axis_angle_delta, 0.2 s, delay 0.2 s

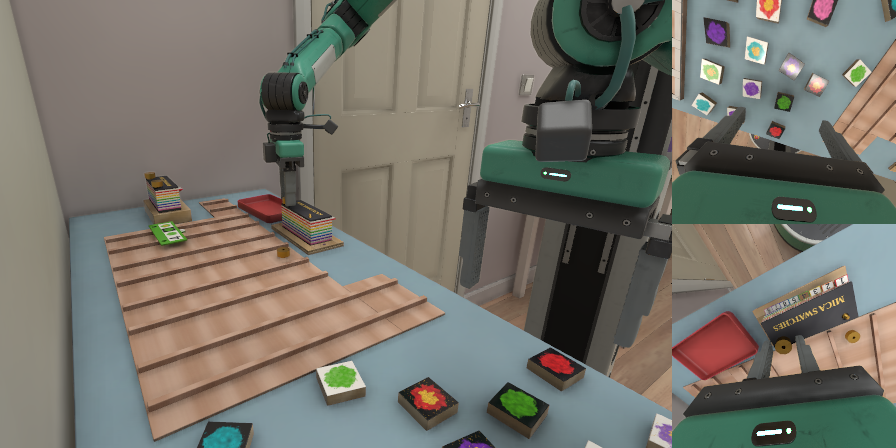R 324 -480 75, 0 -1 -100, 46 89 -1, 35. L 496 66 138, 0 0 -100, 0 -100 0, 110. Base. Camera 816 143 304, -67 -66 -34, -70 71 0

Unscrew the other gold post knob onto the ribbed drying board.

right position: 0.0 0.0 0.0; rotation: 0.00 0.00 1.00 40.0; gripper: 2.1
left position: 0.0 0.0 0.0; rotation: -0.67 -0.74 0.00 0.1
base: 0.0 0.0 0.0
